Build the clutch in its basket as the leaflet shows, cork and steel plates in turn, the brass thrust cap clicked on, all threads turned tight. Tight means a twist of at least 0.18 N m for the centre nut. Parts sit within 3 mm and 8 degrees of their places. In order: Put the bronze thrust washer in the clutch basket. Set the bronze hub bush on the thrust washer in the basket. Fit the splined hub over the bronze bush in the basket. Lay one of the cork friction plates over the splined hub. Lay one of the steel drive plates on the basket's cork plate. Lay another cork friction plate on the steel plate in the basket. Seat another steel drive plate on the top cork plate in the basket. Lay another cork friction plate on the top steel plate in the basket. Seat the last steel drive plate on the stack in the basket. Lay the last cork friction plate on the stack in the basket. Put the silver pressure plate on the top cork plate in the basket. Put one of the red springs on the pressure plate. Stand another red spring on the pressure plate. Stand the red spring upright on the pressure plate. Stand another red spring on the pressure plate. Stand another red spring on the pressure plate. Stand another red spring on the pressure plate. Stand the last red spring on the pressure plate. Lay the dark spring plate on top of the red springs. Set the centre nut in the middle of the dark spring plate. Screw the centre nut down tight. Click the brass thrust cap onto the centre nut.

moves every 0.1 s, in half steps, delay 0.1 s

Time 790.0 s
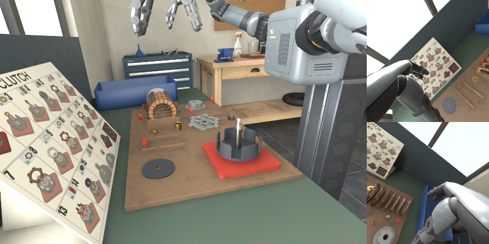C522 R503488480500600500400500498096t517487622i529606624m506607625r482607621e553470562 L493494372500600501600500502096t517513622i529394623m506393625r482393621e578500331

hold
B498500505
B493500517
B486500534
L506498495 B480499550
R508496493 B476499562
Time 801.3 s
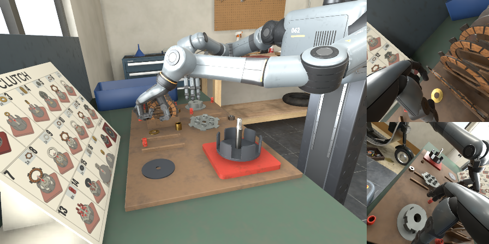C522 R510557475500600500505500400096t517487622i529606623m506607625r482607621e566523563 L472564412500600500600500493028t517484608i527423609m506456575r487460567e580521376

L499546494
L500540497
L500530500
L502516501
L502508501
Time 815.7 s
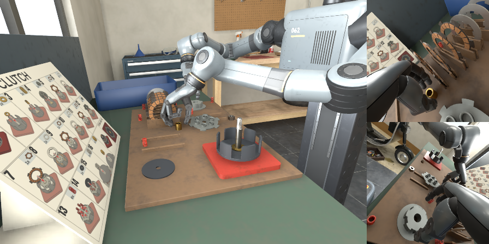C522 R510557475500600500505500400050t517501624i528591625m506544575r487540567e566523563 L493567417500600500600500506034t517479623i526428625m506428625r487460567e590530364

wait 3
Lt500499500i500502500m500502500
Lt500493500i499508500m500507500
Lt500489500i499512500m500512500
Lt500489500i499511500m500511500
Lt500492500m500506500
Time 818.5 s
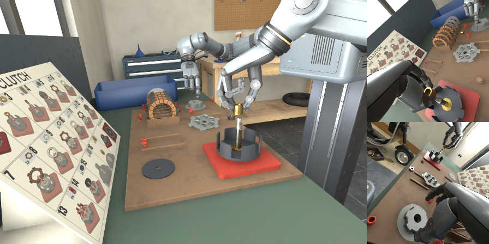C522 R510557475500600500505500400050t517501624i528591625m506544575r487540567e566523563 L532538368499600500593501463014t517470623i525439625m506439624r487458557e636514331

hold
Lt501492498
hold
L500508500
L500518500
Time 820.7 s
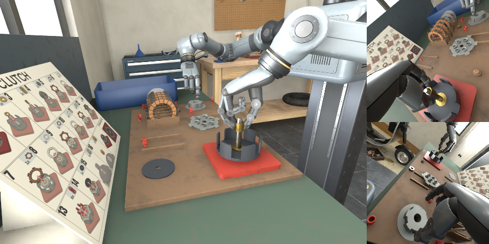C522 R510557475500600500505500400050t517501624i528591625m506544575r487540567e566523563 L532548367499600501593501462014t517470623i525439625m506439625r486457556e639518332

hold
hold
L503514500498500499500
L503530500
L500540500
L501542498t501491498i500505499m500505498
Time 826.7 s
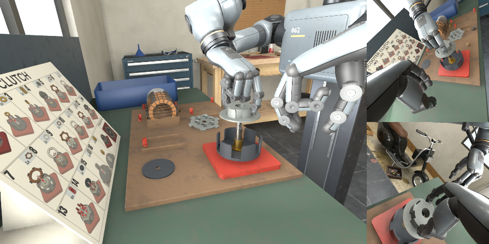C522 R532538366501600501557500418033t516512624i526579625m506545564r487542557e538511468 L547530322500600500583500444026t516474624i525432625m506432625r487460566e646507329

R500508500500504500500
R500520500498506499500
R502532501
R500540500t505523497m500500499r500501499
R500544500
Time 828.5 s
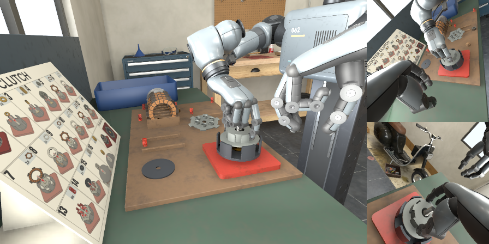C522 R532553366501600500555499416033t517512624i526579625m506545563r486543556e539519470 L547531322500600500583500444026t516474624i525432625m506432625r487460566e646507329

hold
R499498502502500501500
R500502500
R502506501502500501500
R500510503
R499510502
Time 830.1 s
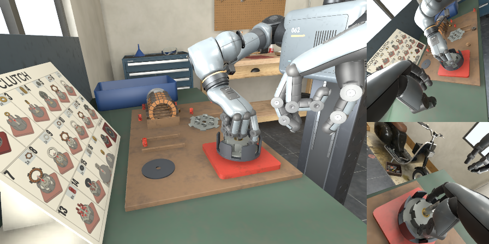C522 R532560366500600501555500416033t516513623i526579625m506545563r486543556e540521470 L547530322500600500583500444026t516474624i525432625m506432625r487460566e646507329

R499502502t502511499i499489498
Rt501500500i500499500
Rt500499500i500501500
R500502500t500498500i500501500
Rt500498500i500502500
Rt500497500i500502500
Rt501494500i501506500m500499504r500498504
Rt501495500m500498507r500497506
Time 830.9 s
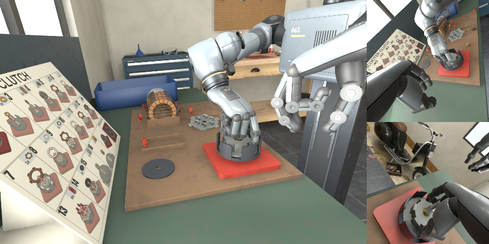C522 R532560366500600501555501416039t516509623i527583625m506545563r486543556e540521470 L547531322500600500583500444026t516474624i525432625m506432625r487460566e647507329

Rt501497500i500503500m500499509r500498507
Rr500499506
R502488501m500501505r500500505
R502468501t500501500
R500442500
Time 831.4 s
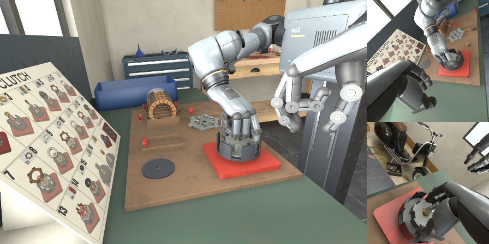C522 R532559366500600501555501416044t517505623i527587625m506544574r487540566e539521470 L547531322500600500583500444026t516474624i525432625m506432625r487460566e646507329

R500416500
R492408517499502504500
R476420547497506508500
R459442580494508511500e465492582
R447466603493512515500
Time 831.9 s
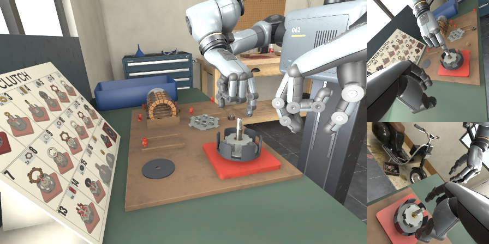C522 R528538373496600499552501415043t517505623i527587625m506544574r487540567e535514474 L547531321500600500583500444026t516474624i525432625m506432625r487460566e647507329

R441482614494514518500
R442490616494514518500
R442494616494514518500
R440498618494514518500
R439502617494512518500
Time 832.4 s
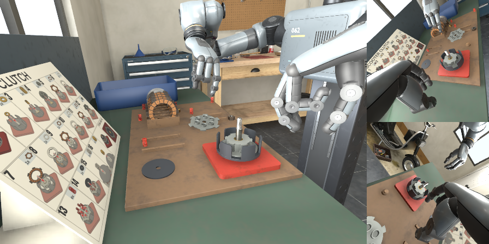C522 R512533403479597493540502409043t517505623i527587625m506544574r487540567e530518504 L547531322500600500583500444026t516474624i525432625m506432625r487460566e646507329

R439506617494512518500
R440510615494514518500
R443514615494514518500
R444516610494514518500
R444518606494514518500
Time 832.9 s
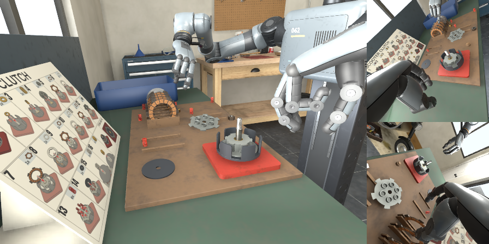C522 R494536434461592490528501404043t517505623i527587625m506544574r487540567e538520534 L547530322500600500583500444026t516474624i525432625m506432625r487460566e646507329

R454516590496510515500
R466512565497508510500
R481508535
R492504514500502503500
hold
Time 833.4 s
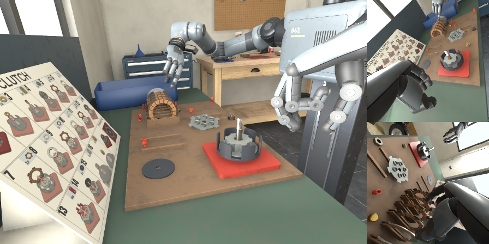C522 R485539451452587489521500402043t517505623i527587625m506544574r487540567e549520549 L547530322500600500583500444026t516474624i525432625m506432625r487460566e646507329

hold
hold
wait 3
R501502498
hold
R500500500
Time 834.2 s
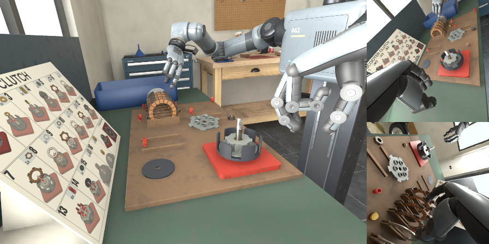C522 R485539451451587490521500402043t517505623i527587625m506544574r487540567e549520549 L547530322500600500583500444026t516474624i525432625m506432625r487460566e646507329

hold
Rt509505500i500494499m500494498r500495499
Rt508520500i499488500
Rt506523501i499491501m500494499r500495499
Ri499493501m500496501r500497501
Ri499491500m500497503
Ri499490500m500498503r500498502
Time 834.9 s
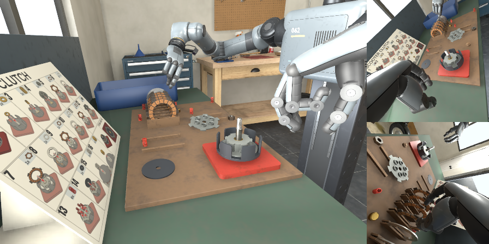C522 R484539451451587490521500402014t524526624i526577626m506537574r487535566e549520549 L547530322500600500583500444026t516474624i525432625m506432625r487460566e646507329

Ri499490499r500499501
Ri499493499
hold
hold
hold
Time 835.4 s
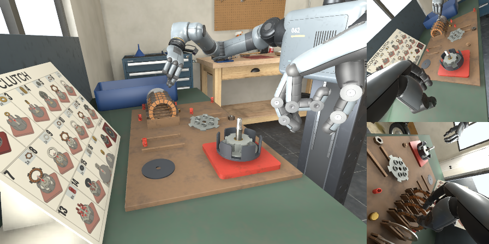C522 R484539451451587490521500402003t524529625i525563625m506535576r488533568e549520549 L547530322500600500583500444026t516474624i525432625m506432625r487460566e646507329

R493512500
R484526498
R482530497
R482528497
R487524498
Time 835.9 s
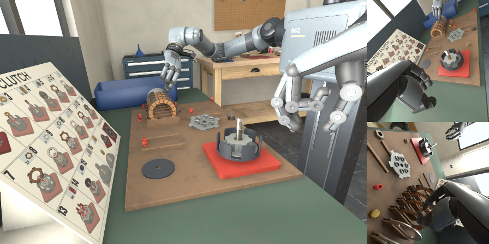C522 R481544451452587490521500402003t524529625i525563625m506535576r488533568e549522548 L547530322500600500583500444026t516474624i525432625m506432625r487460566e646507329

R491518498
R496510499
hold
R500500500
hold
Rt500510499i499494500
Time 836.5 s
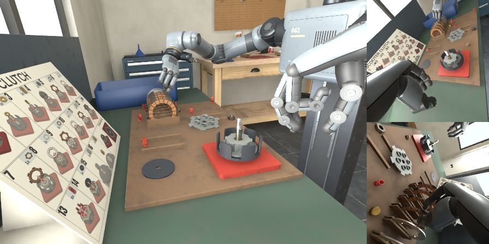C522 R480547450451587490521500402003t524529625i525563625m506535576r488533568e548524547 L547530322500600500583500444026t516474624i525432625m506432625r487460566e646507329

Rt500512499i499491499
Rt500510498i499491498
Ri499492498
Rt501505498i499490496
Rt501507498i499487495
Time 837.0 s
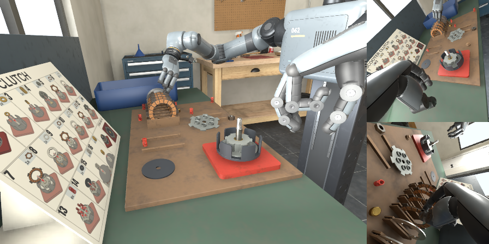C522 R480547450451587490521500402000t524538624i524556624m506535576r488533568e548524547 L547530322500600500583500444026t516474624i525432625m506432625r487460566e646507329

Rt502511497i499487494
Rt502514496i499487494
Rt502517494i499487494
Rt502520493
hold
hold
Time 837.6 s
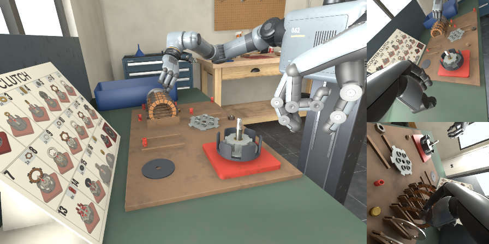C522 R480547450451587490521500402000t525539624i524554624m506535576r488533568e548524547 L547530322500600500583500444026t516474624i525432625m506432625r487460566e646507329

R510478503
R524456505
R535438507
R540428507e506464522
R542422507
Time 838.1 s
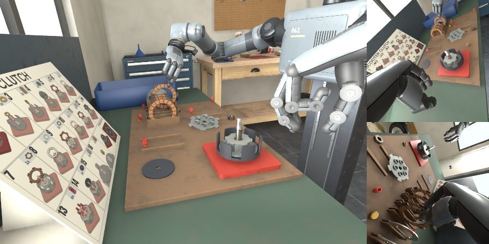C522 R485537452451587490521500402000t525540624i524555624m506535576r488533568e549520549 L547530322500600500583500444026t516474624i525432625m506432625r487460566e646507329

R544424501502498501500
R552438482507492510500
R560454455517488521500
R563482427524482531500
R563504407529476537500
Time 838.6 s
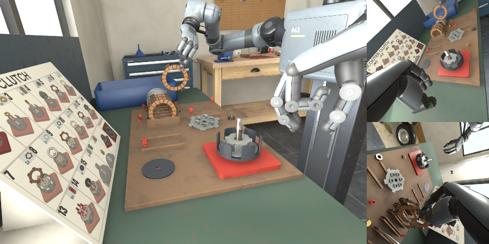C522 R498521446442581494526511404000t525540624i524555624m506535576r488533568e547512550 L547530322500600499583500444026t516474624i525432625m506432625r487460566e646507329

R565516398534474541500
R564518396537474541500
R564518396538472539500
R566520397539470537500
R565524398539470535500
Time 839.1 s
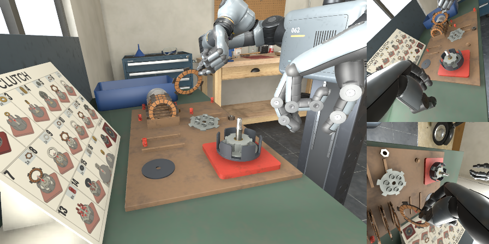C522 R515524419417556499536553423000t525540624i524555624m506535576r488533568e532509523 L547530322500600499583500444026t516474624i525432625m506432625r487460566e646507329

R565524398541472531500
R563526400543472530500
R563528400544470528500
R561528400545470527500
R561528400547472524500
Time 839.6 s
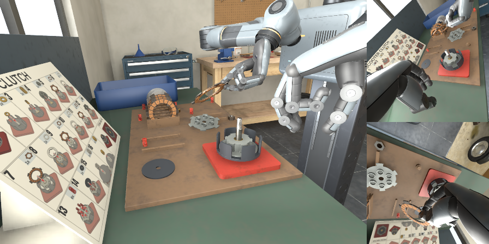C522 R532531392405530492531587462000t525540624i524555624m506535576r488533568e530502484 L547531322500600500583500444026t516474624i525432625m506432625r487460566e646507329

R559528406547472521500
R555530414542474517500e568458391 Le500502500
R540542437530482513500e555472424
R523554463517488508500e542500451
R509556484507494500500e517518478
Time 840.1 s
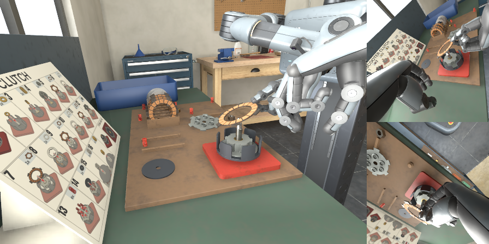C522 R546540370403517481517598501000t525540624i524555624m506535576r488533568e546493453 L547531321500600500583500444026t516474624i525432625m506432625r487460566e646507329

R501546496
R499526502
hold
R502500501500500500500
hold
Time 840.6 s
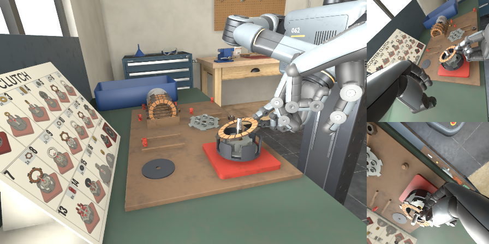C522 R546548368404518480518598504000t525541624i524555624m506535576r488533568e549497450 L547530322500600500583500444026t516474624i525432625m506432625r487460566e646507329

R500500500
R500506500504498505500
R503512502506494512500
R506516502508492516500
R506520502509494517500
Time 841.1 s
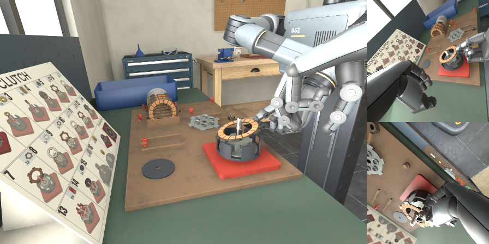C522 R547550369403513478512599507000t525541624i524555624m506535576r488533568e550497449 L547531322500600500583500444026t516474624i525432625m506432625r487460566e646507329

R502522501506496512500
R502522501
R500522500
R500524500
R500524500
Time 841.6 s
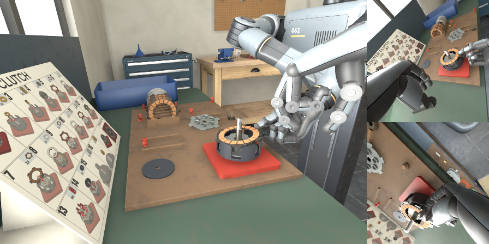C522 R547555369403507475505599511000t526541624i524555624m506535576r488533568e552499447 L547530322500600500583500444026t516474624i525432625m506432625r487460566e646507329

R500520500
R500512500
R503502502
R503498502502500501500
hold
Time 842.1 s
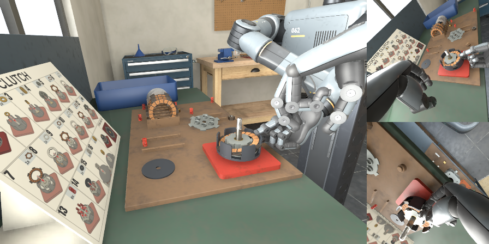C522 R548559369403507475505599511000t526541624i524555624m506535576r488533568e553501447 L547531322500600500583500444026t516474624i525432625m506432625r487460566e646507329

R500500500500500500500
hold
Rt499491500i500506500
Rt500488499
Ri501506500
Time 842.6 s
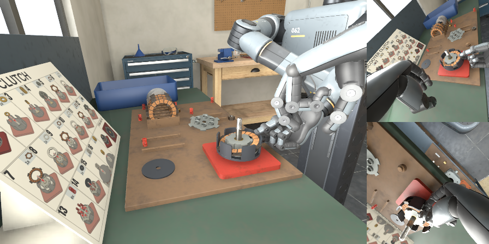C522 R548559369403507475505599511000t526540624i524555624m506535576r488533568e553501446 L547531322500600500583500444026t516474624i525432625m506432625r487460566e646507329

Rt500489500i501506500
Rt500497501i501506500
Rt500501501
Ri500501500
Ri500495499
